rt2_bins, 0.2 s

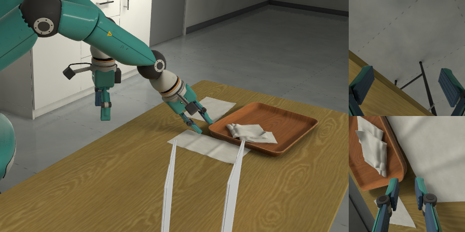R 712 -211 766, 66 9 -74, -74 -10 -67, 26. L 463 -87 756, 0 0 -100, 0 100 0, 96. Camera 267 -1329 1280, 29 88 -38, 96 -28 7

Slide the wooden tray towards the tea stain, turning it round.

0 130 127 128 128 128 128 187 128 128 128 128 128 128 0
